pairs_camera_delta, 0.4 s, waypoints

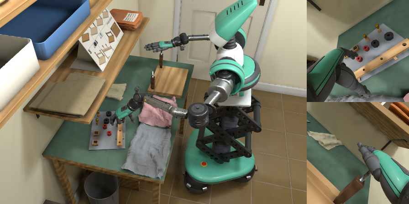R 28 -327 2067, -48 68 55, -87 -30 -39, 29, tips 56 104 75, 26 142 99, 4 153 102, -17 144 98, -39 121 88. L -170 113 1645, 0 74 67, 100 -4 4, 96, tips 15 12 123, 23 -106 124, 7 -106 126, -10 -40 66, -21 -39 60. Base. Camera 1286, 0 -74 -67

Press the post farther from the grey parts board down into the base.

R: position x=+0 y=+5 z=+4 grip=-1 thumb thumb_x=+0 thumb_y=+0 thumb_z=+0 index index_x=+0 index_y=+3 index_z=-4 middle middle_x=+0 middle_y=+0 middle_z=+0 ring ring_x=+0 ring_y=+0 ring_z=+0 little little_x=-1 little_y=+3 little_z=-3 | L: position x=+0 y=+0 z=+0 thumb thumb_x=+0 thumb_y=+0 thumb_z=+0 index index_x=+0 index_y=+0 index_z=+0 middle middle_x=-1 middle_y=+1 middle_z=+0 ring ring_x=+0 ring_y=+0 ring_z=+0 little little_x=+0 little_y=+0 little_z=+0 | base forward=+0 left=+0 turn_left=+0.0
